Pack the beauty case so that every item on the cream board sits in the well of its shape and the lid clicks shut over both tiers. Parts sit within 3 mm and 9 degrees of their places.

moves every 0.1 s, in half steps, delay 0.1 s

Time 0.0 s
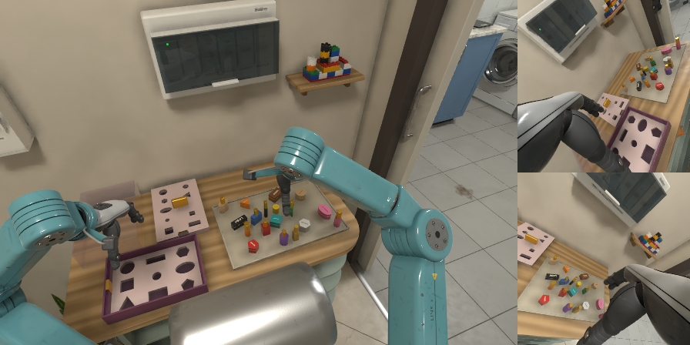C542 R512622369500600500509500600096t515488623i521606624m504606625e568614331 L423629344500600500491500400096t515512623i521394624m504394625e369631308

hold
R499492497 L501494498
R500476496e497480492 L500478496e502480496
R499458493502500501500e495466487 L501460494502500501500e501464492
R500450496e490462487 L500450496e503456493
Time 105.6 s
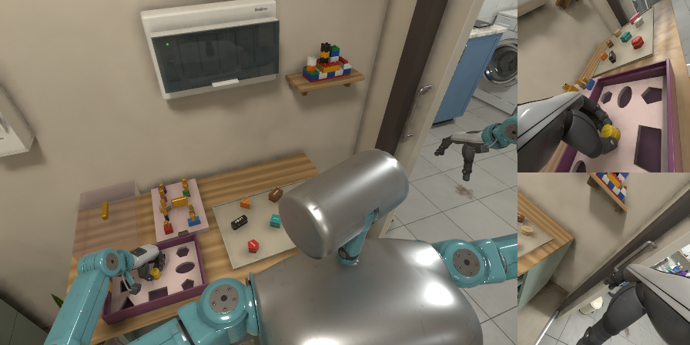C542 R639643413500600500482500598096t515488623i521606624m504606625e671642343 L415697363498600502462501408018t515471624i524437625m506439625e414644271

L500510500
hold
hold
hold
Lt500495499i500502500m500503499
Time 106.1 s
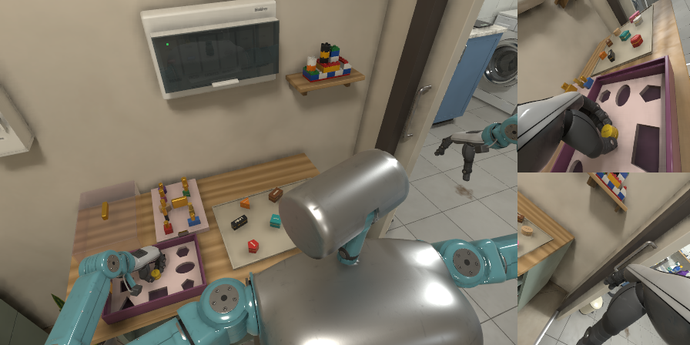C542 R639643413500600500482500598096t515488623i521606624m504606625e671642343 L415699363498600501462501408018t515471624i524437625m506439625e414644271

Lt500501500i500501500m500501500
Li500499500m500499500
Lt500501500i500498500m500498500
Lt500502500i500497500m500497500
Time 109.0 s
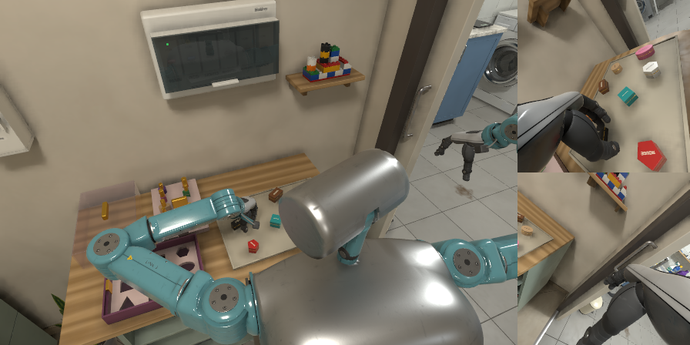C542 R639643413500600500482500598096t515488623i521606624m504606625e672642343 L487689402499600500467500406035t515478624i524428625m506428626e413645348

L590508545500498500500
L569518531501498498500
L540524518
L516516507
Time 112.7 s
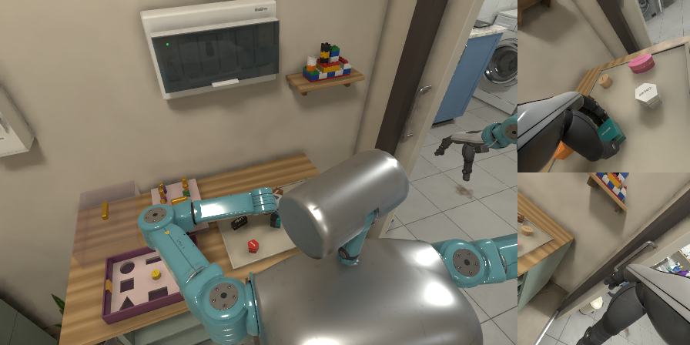C542 R639643413500600500482500598096t515488623i521606624m504606625e671642343 L508699412500600500470500405032t515477624i524430625m507430626e430650368

L498482499
L495466498
L477450492500496500500e482466486
L450440484500492500500e463458466
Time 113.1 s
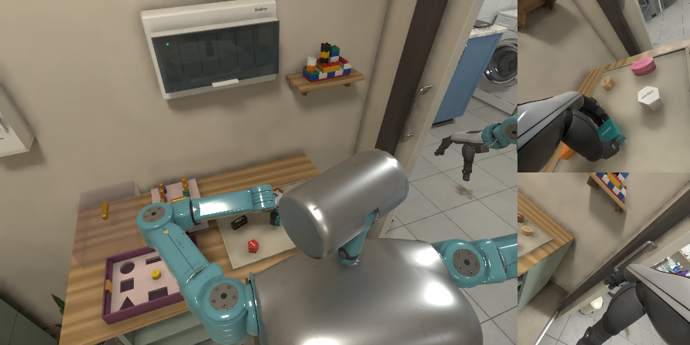C542 R639643413500600500482500598096t515488623i521606624m504606625e671642343 L508695411500600500470500405031t515477624i524430625m507431626e429648368

L424448475500490500500
L406468469500488500500
L402484465497486501500
L401494462497484501500
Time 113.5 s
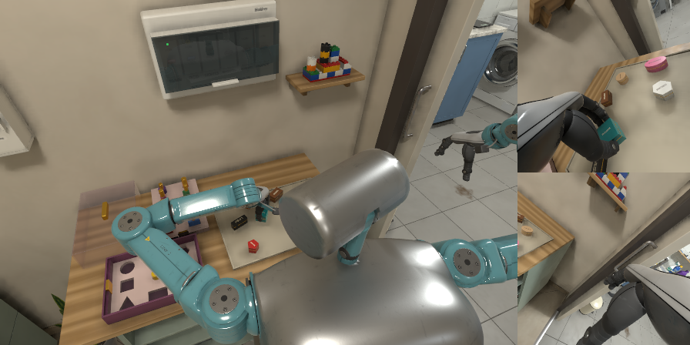C542 R639643413500600500482500598096t515488623i521606624m504606625e672642343 L493684407500600501477501403031t515477624i524430625m507431626e418642357

L399498461500484500500
L398500459500486500500
L399500457499486502500
L401500458499484502500
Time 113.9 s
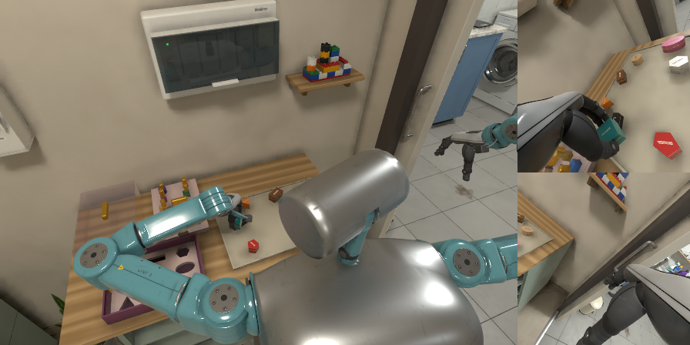C542 R639643413500600500482500598096t515488623i521606624m504606625e672642343 L469684397500600501489501401031t515477624i524430625m507431626e405643328

L401500456500484500500
L402500454498484499500
L403500452497484501500
L403500452499486502500e512498389
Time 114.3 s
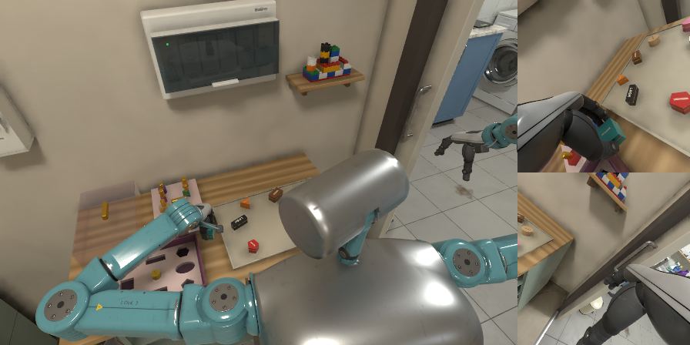C542 R639643413500600500482500598096t515488623i521606624m504606625e672642343 L451684389500600500499500400031t515477624i524430625m507431626e403642309

L404500450500486500500e521504395
L405500449500484500500
L406500447500484500500
L406500445499484502500
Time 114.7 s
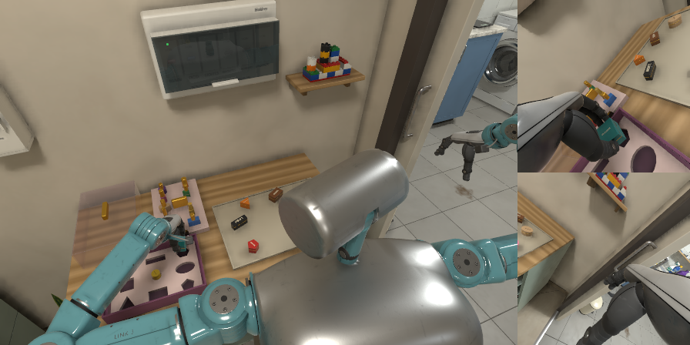C542 R639643413500600500482500598096t515488623i521606624m504606625e671642343 L430683379500600500510500401031t515477624i524430625m507431626e407643286

L406500445499484502500e534502434
L407502443499484502500e533510440
L410510442500486500500
L413522444500486500500
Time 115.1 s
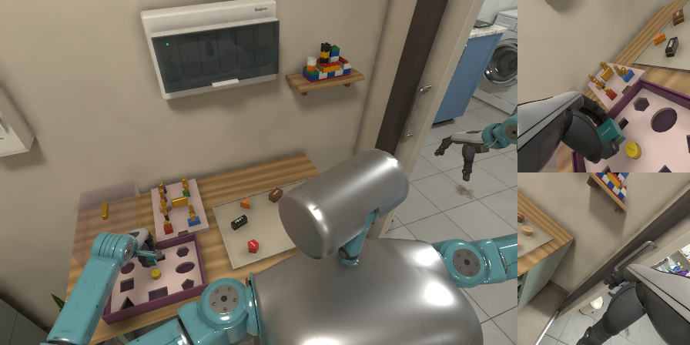C542 R639643413500600500482500598096t515488623i521606624m504606625e672642343 L408684365500600500523500403031t515477624i524430625m507431626e416644268

L429534453497488501500
L455544469497492501500
L479540484500496500500
L492522494
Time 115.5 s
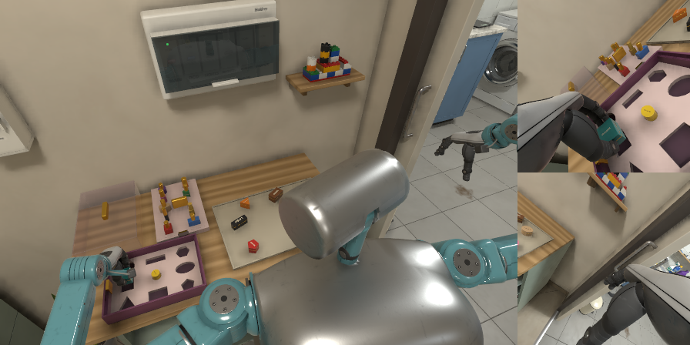C542 R639643413500600500482500598096t515488623i521606624m504606625e672642343 L395692357500600499530499404031t515477624i524430625m507431626e419643264

hold
hold
hold
hold
L501508503
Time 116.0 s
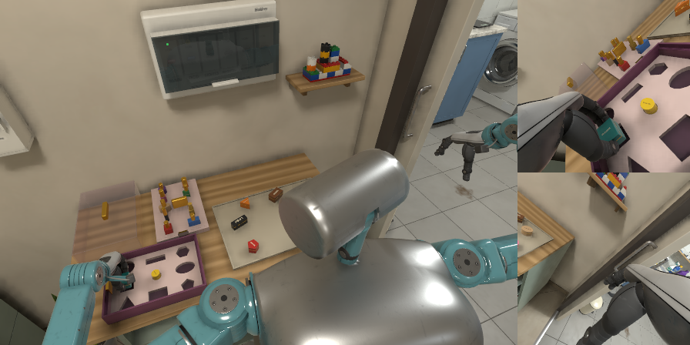C542 R639643413500600500482500598096t515488623i521606624m504606625e672642343 L394693356500600500530500405031t515477624i524430625m507431626e419643263

L500514504501498498500e499508502
L501514503
L500510500501500498500
L500510500t502490498m499505498
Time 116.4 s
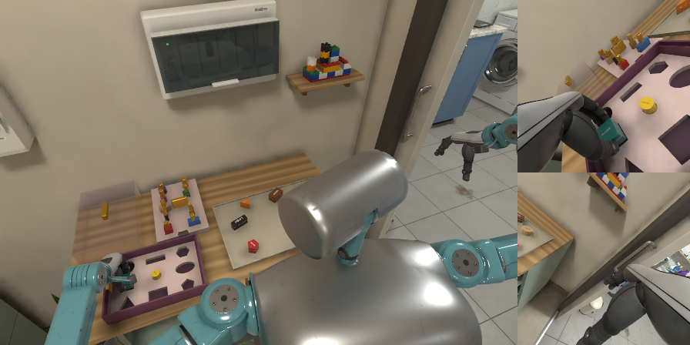C542 R639643413500600500482500598096t515488623i521606624m504606625e671643344 L394696357501600500531500405031t515477624i524430625m507431626e419644264

L500512500
L500512500
L500512500
hold
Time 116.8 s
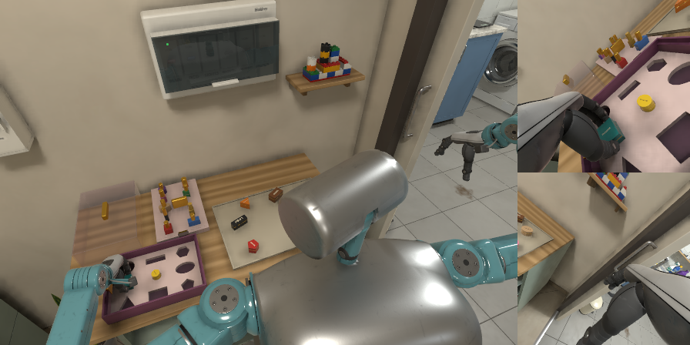C542 R639643413500600500482500598096t515488623i521606624m504606625e671643344 L394698357501600501530500405031t516477624i524430625m506431625e419644264

hold
hold
Lt500495499i500502499m500502499
Lt500501500i500501500m500501500
Li500499500m500499500
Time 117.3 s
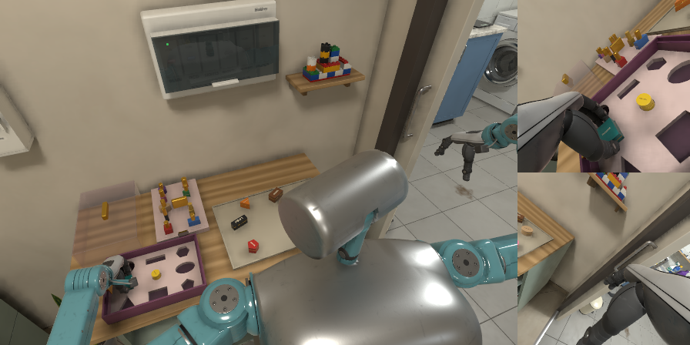C542 R639643413500600500482500598096t515488623i521606624m504606625e671643344 L394699357501600501530500405032t516477624i524430625m506431625e419644264

Lt500501500i500498500m500498500
Lt500501500i500497500m500497500
Lt500503500i500497500m500497500
Lt500506500i500494500m500493500
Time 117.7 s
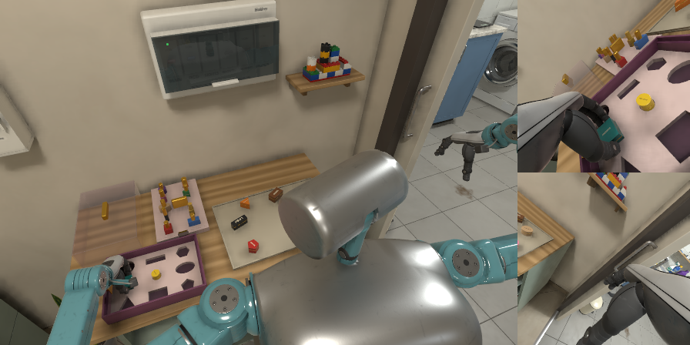C542 R639643413500600500482500598096t515488623i521606624m504606625e671643344 L394699357501600501530500405037t516480624i524428625m506428625e419644264

hold
Lt499503500i500496500
hold
hold
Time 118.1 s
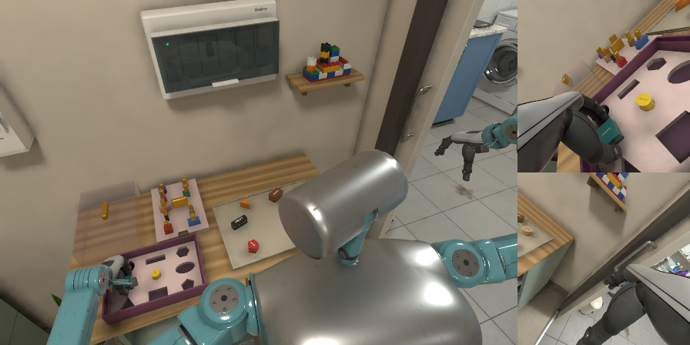C542 R639643413500600500482500598096t515488623i521606624m504606625e671643344 L394699357501600501530500405048t515485624i524422625m506421625e419644264

hold
L504486502
L508462506500502500500
L524448520500506500500
L547448541500510500500e480500526
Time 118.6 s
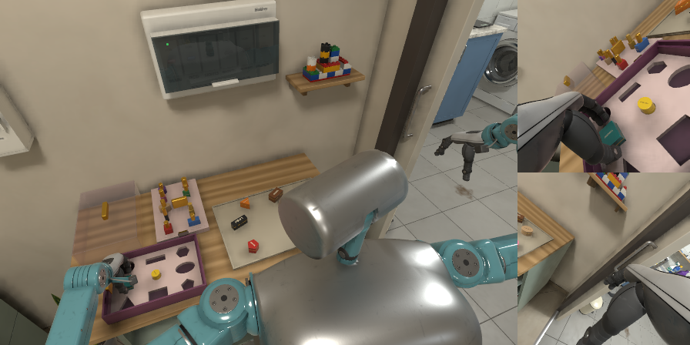C542 R639643413500600500482500598096t515488623i521606624m504606625e671643344 L396693358501600501529500404048t515485624i524422625m506421625e418644265

L563460559500514500500e469502545
L573478568500516500500e463500558
L578492570500518500500
L580498571500518500500
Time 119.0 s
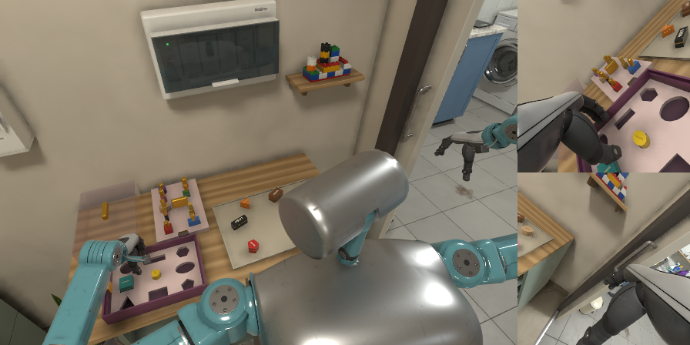C542 R639643413500600500482500598096t515488623i521606624m504606625e671642343 L407687368501600500521500402048t515485624i524422625m506421625e413644272

L580500571500518500500
L580500571500518500500
L578500570500518500500
L578500570500518500500
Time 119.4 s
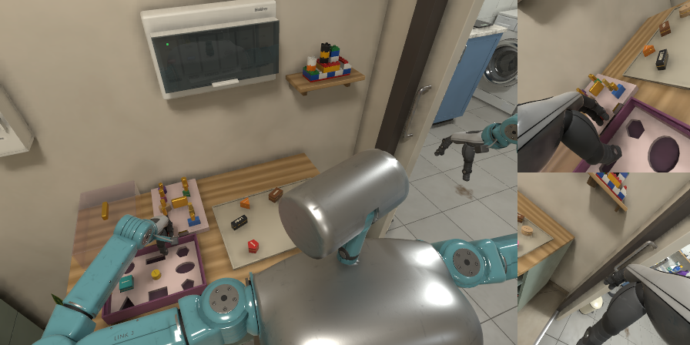C542 R639643413500600500482500598096t515488623i521606624m504606625e671642343 L424686383501600500508500400048t515485624i524422625m506421625e406643289

L578500570502518501500
L578500570502518501500
L580500571500518500500
L580500571500518500500e508496604
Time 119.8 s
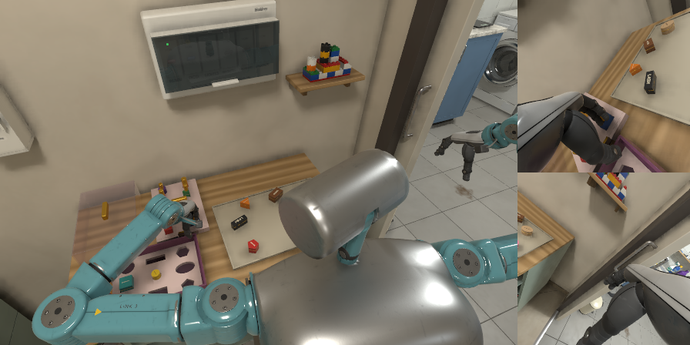C542 R639643413500600500482500598096t515488623i521606624m504606625e671642343 L441686398500600500494500400048t515485624i524422625m506421625e402643311

L580500571500518500500
L578498570502518501500
L579500568503518499500
L578500570503518499500
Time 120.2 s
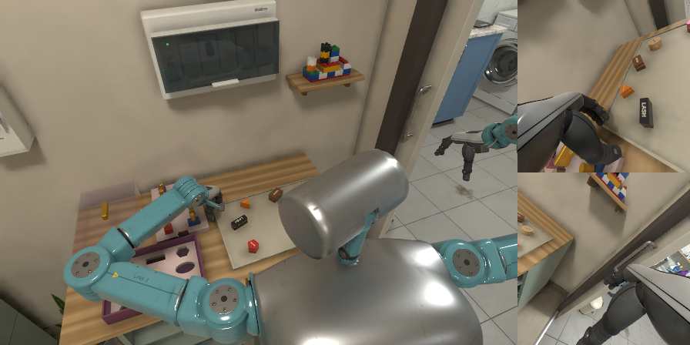C542 R639643413500600500482500598096t515488623i521606624m504606625e671642343 L460686415500600499480499402048t515485624i524422625m506421625e408643339

L578504570500516500500
L579510568500516500500e553500587
L566520558502514501500
L544530539503510499500
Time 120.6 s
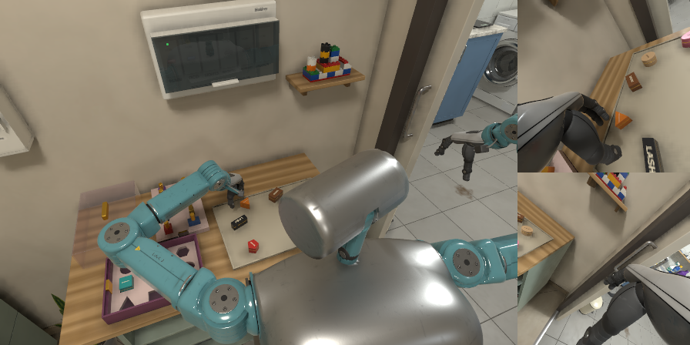C542 R639643413500600500482500598096t515488623i521606624m504606625e672642343 L477688430500600499468499405048t515485624i524422625m506421625e419643357

L521532521503506499500
L507518508
hold
L500500500500500500500
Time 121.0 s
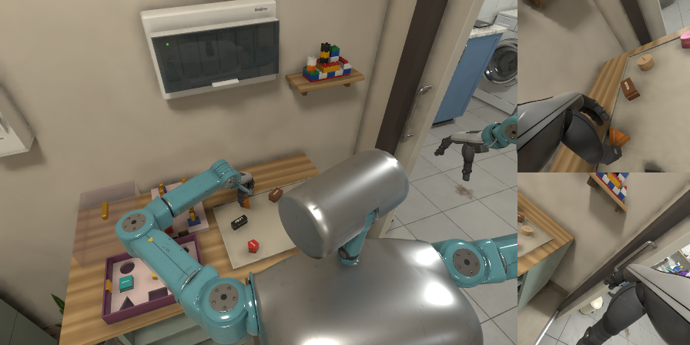C542 R639643413500600500482500598096t515488623i521606624m504606625e671642343 L482693434500600500464500407048t515485624i524422625m506421625e421646360

hold
hold
hold
L498512499
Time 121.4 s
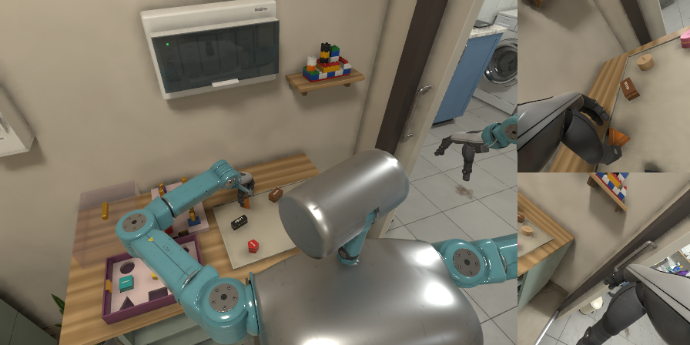C542 R639643413500600500482500598096t515488623i521606624m504606625e672642343 L482693434500600500464500407048t515485624i524422625m506421625e421646360

L500524500
L500528500
L500524500
hold
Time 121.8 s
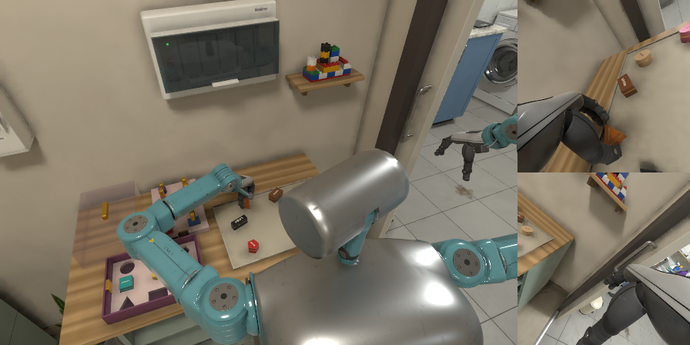C542 R639643413500600500482500598096t515488623i521606624m504606625e672642343 L482697434500600500464500407048t515485624i524422625m506421625e421648360

L500504500
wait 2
Lt500494500i500505500m500505500
hold
Lt500494500i500505500m500505500
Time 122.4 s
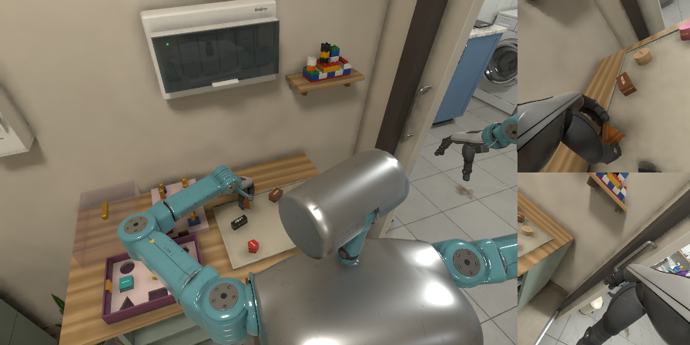C542 R639643413500600500482500598096t515488623i521606624m504606625e672642343 L481698434500600500464500407043t515482624i524424625m506424625e421648360

Lt500496500i500505500m500505500
Lt500496500i500505500m500505500
Lt500496500i500505500m500505500
Lt500496500i500505500m500505500
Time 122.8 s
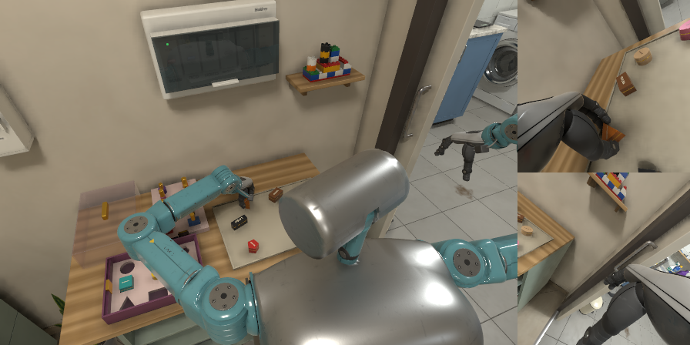C542 R639643413500600500482500598096t515488623i521606624m504606625e672642343 L482698434500600500464500407030t515476624i524431625m506431625e421648360

Lt500496500i500505500m500505500
Lt500496500i500505500m500505500
Lt500495500i500505500m500505500
Lt500501500i499500500m500505500
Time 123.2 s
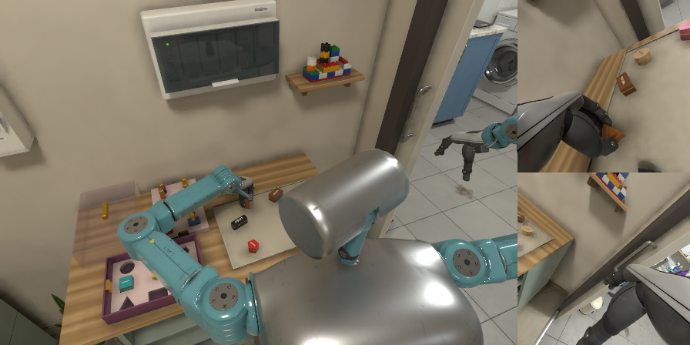C542 R639643413500600500482500598096t515488623i521606624m504606625e672642343 L482698434500600500464500407021t515473625i524436626m506436626e421648360

Lm500506500
L500498500m500506499
L500494500m500507499
L498480499m500507499
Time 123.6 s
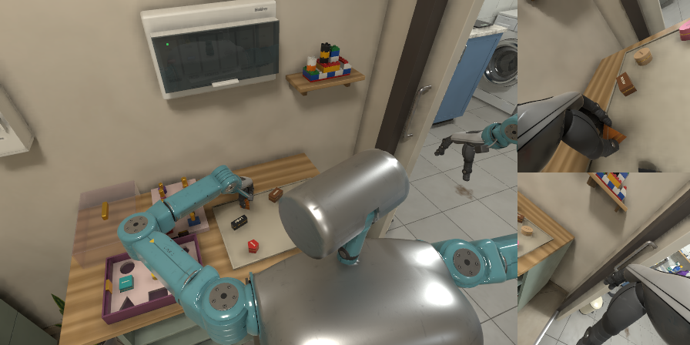C542 R639643413500600500482500598096t515488623i521606624m504606625e672642343 L481698434500600500464500407023t515476625i523436626m506441626e421648360

L494462495500502500500t500495499i500501500m500501499
L481446478500508500500t500491498i500504499m500501498
L461440454500520500500t500487497i500506498m500503497
L442448434500530500500t500487497m500505497e451476428
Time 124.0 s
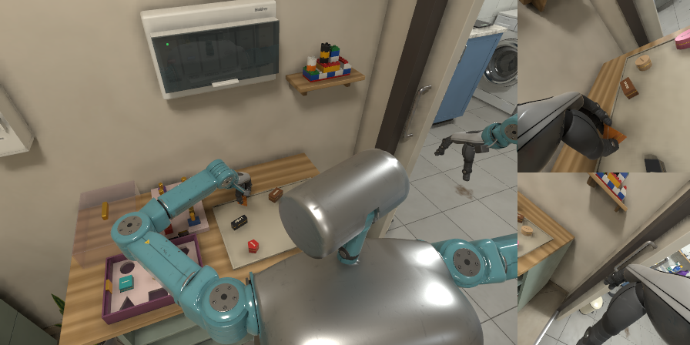C542 R639643413500600500482500598096t515488623i521606624m504606625e672642343 L477688429500600500458500409020t516474624i524436625m506442625e417644355

L430468422500534500500e448486411
L426486416500538500500e453498404
L425498414498540499500t500489498
L423500413498540499500
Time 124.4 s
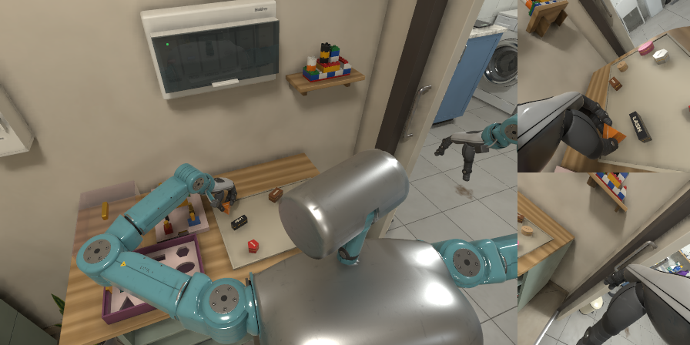C542 R639643413500600500482500598096t515488623i521606624m504606625e671642343 L462683412500600501435501424019t516473624i525437625m507442625e406643335

L423500413497538501500
L423502413497538501500
L422502415498540499500
L423502413498540499500
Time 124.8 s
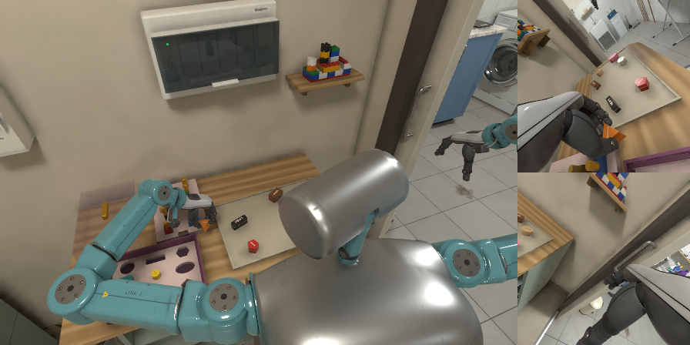C542 R639643413500600500482500598096t515488623i521606624m504606625e672642343 L446683394500600501417500444019t516473625i525437625m507442625e403643315

L423500413497540501500
L423500413497538501500
L422500415498538499500
L420502414498540499500
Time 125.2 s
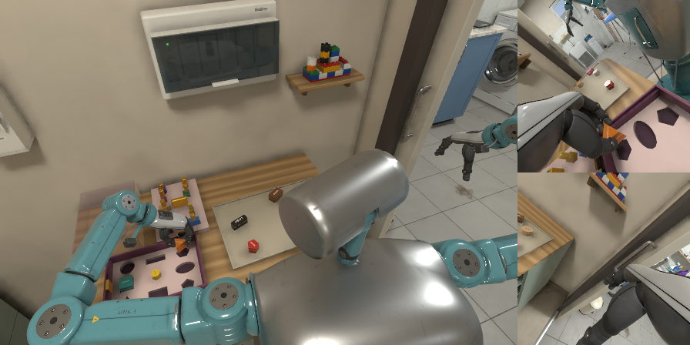C542 R639643413500600500482500598096t515488623i521606624m504606625e672642343 L429683376500600501405501470019t516473625i525437625m507442625e403642301

L421502412497540501500
L423502413499538502500
L423502413499538502500e505502469
L423510413497538501500
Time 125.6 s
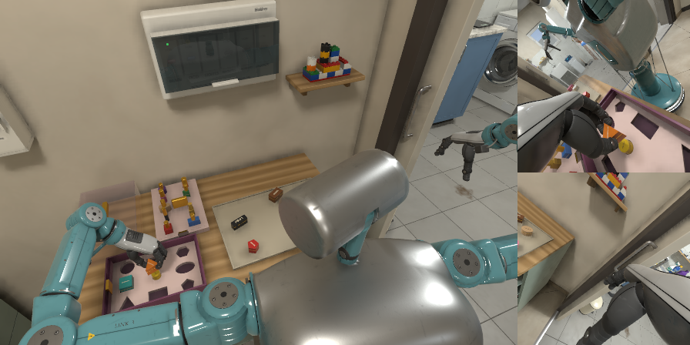C542 R639643413500600500482500598096t515488623i521606624m504606625e671642343 L413683357500600501400500497018t516473625i525437625m507442625e405642293

L424522416497538501500
L437536430497532501500
L460548453497522501500
L478542475497512501500
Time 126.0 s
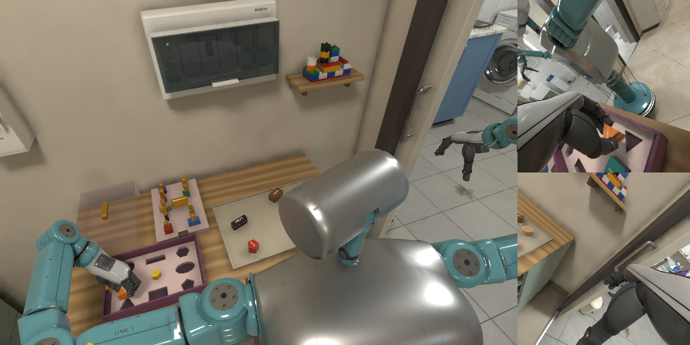C542 R639643413500600500482500598096t515488623i521606624m504606625e671642343 L400690343501600501402501520018t516473625i525437625m507442625e406642289

L491524490t501489497m500505498
Lt501491498i498505499m500504499
Lt501492498i498504499
L500500500499500502500t500493498
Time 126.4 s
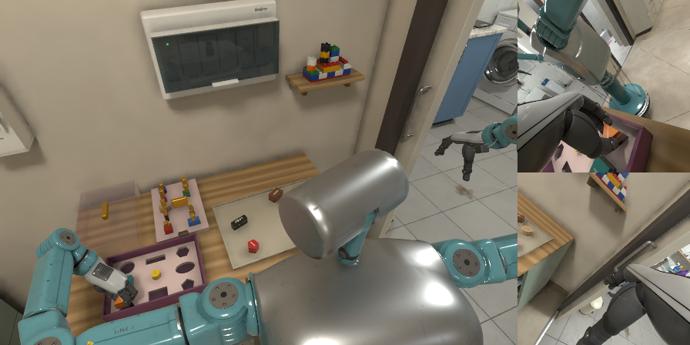C542 R639643413500600500482500598096t515488623i521606624m504606625e671642343 L399693342500600500402500522019t516473625i524436625m507441625e406642289

hold
hold
L501506503501502498500
L503512503503504497500
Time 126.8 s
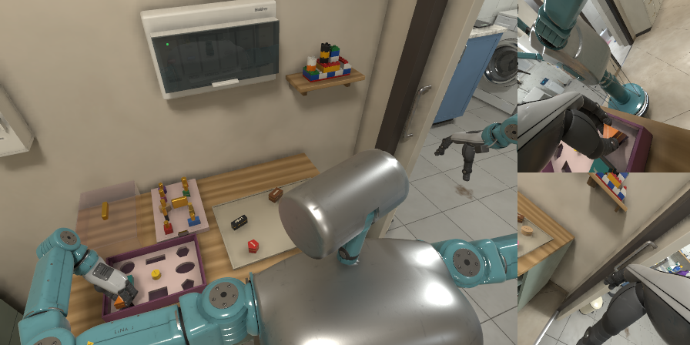C542 R639643413500600500482500598096t515488623i521606624m504606625e671642343 L399693342500600500402500522019t517473624i524436625m507442625e406641289

L503514503
L500510500
L500510500
L500512500
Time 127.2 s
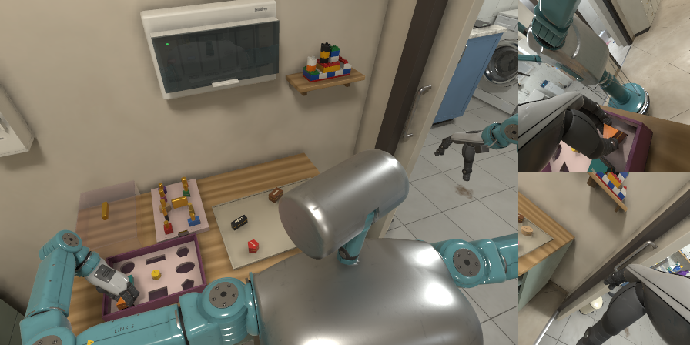C542 R639643413500600500482500598096t515488623i521606624m504606625e671642343 L400696343501600502403501523019t517473624i524436625m507442625e406642289

L500512500
L500512500
hold
hold
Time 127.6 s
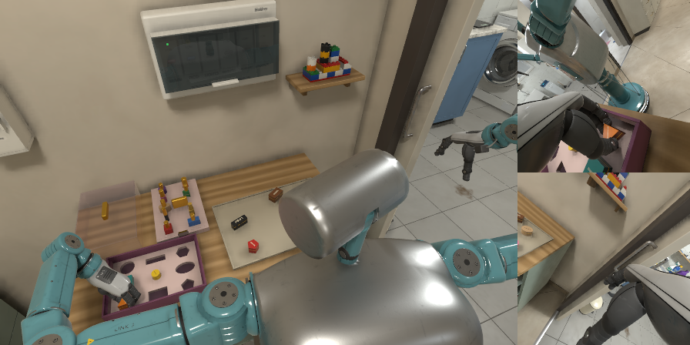C542 R639643413500600500482500598096t515488623i521606624m504606625e671642343 L400698343501600502403501523019t517473624i523437625m507442625e406642289

Lt499490498
L498502499t499489498
Lm500505498
Lt499492498m500504499
Lt500497499i500501499m500501499
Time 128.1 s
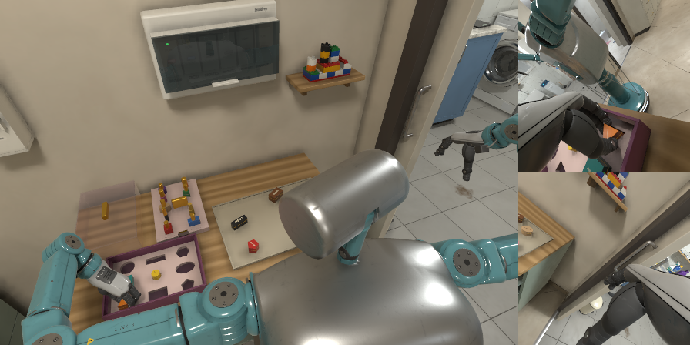C542 R639643413500600500482500598096t515488623i521606624m504606625e671642343 L400698343501600501403501523019t516473625i523436625m507442626e406642290

Lt500501500i500499500m500499500
L501500498t500501500
L501500498t500502500i500498500m500498500
Lt500503500i500497500m500497500
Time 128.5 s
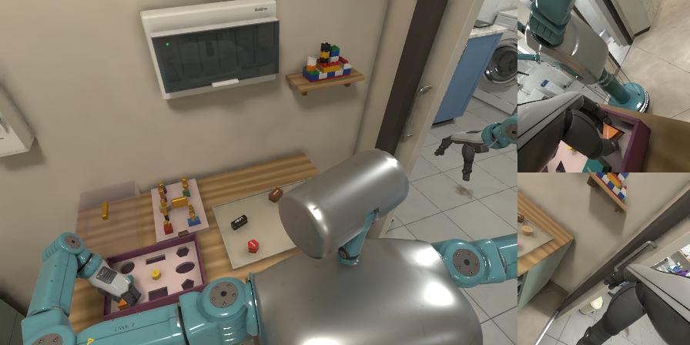C542 R639643413500600500482500598096t515488623i521606624m504606625e671642343 L400698343501600501403501523021t516475625i524436625m506441626e406642290

Lt500505500i500493500m500492500
Lt500505500i500489501m500485500
Lt499502500i500488501m500485500
Li501488501m500492500
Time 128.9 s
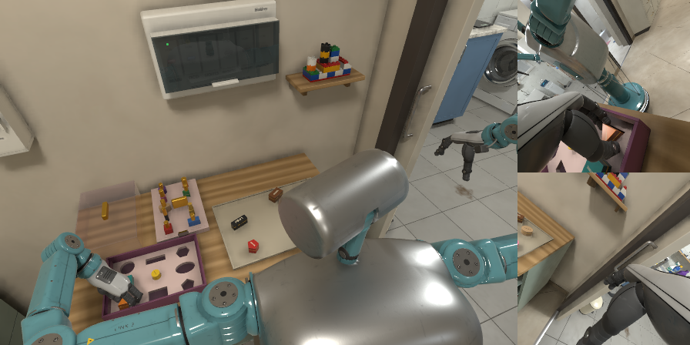C542 R639643413500600500482500598096t515488623i521606624m504606625e671642343 L400698343501600501403501523034t516480625i523431625m506429625e406642290

Li502490500m500500499
L499500497m500503500
L497496501m500503500
L504474506500498500500
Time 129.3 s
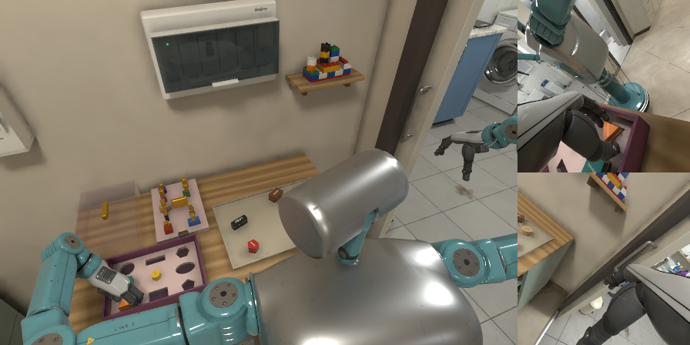C542 R639643413500600500482500598096t515488623i521606624m504606625e671642343 L399698343501600501403501523039t515479625i523423625m506426625e405642290

L519454517500494500500
L546454540500486500500i500503500
L567468561500478500500i500506500
L580484571500474500500i499506500
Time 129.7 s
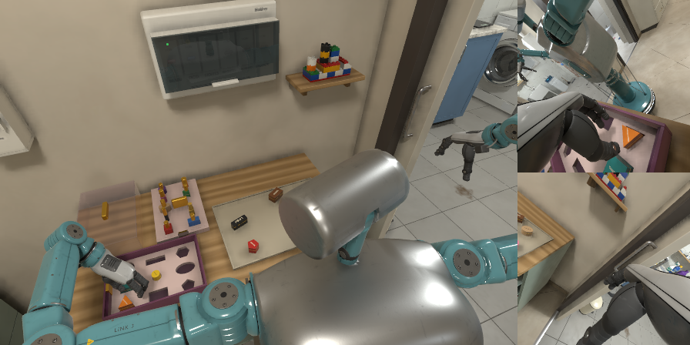C542 R639643413500600500482500598096t515488623i521606624m504606625e671642343 L408689351500600501401500513039t515479625i524423625m506427625e405641291

L583494574501474498500
L585500575501472498500i500502500
L584500577501472498500
L586500578501472498500
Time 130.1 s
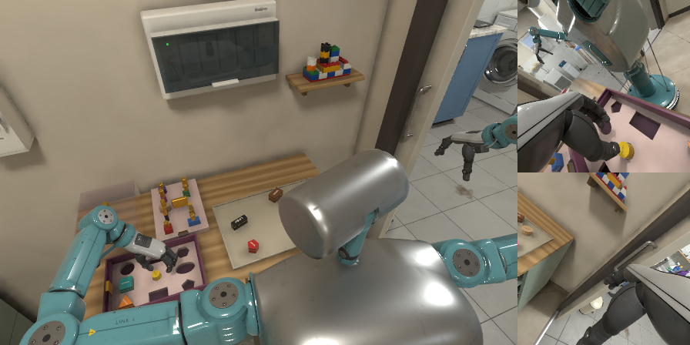C542 R639643413500600500482500598096t515488623i521606624m504606625e671642343 L425689366500600501400500494037t515479625i524427625m506427625e403642298

L587500576501472498500
L585502575500472500500
L585502575500472500500
L586500578503472499500e499500570
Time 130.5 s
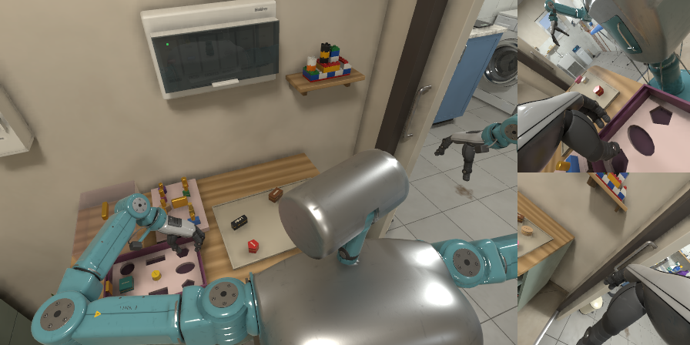C542 R639643413500600500482500598096t515488623i521606624m504606625e671642343 L441689380500600500403500476037t515479625i524427625m506427625e403644307

L584500577503472499500e504500570
L584498577502472501500e509502578
L585502575501472498500e513502583
L584502577501472498500
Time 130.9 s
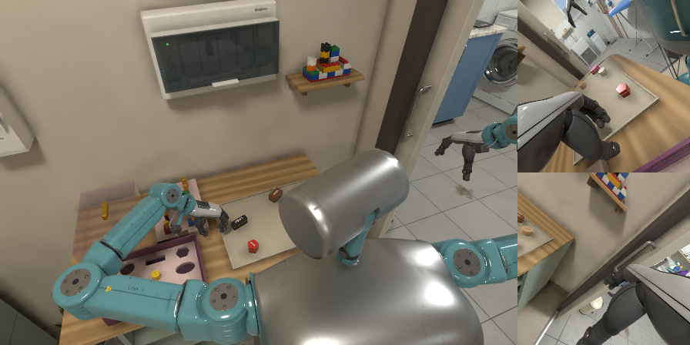C542 R639643413500600500482500598096t515488623i521606624m504606625e672642343 L459689396500600500410499457037t515479625i524427625m506427625e404644323

L581504574500472500500
L566514558502478501500
L545524542503484499500
L522522523
